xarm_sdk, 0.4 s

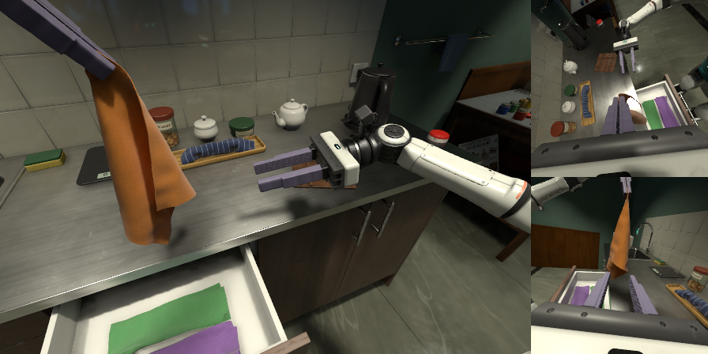R 494 -165 1078, 20 96 -18, 98 -21 0, 44. L 527 38 1290, 11 -59 -80, -97 11 -22, 2. Base. Head -22 38. Camera 150 -32 1363, 73 -30 -62, -37 -93 0
right.set_servo_cartesian([493.8, -164.8, 1078.1, -178.8, -79.7, 76.8])
right.set_gripper_position(295)
left.set_servo_cartesian([526.8, 37.7, 1289.9, -165.0, -33.8, -105.0])
left.set_gripper_position(14)
base.move(0.0, 0.0, 0.0)
head.move(-22.0, 38.0)

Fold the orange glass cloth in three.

right.set_servo_cartesian([493.4, -164.2, 1078.1, -178.8, -79.7, 76.1])
left.set_servo_cartesian([528.2, 37.0, 1289.8, -165.3, -33.8, -103.9])
left.set_gripper_position(26)
head.move(-21.9, 38.1)
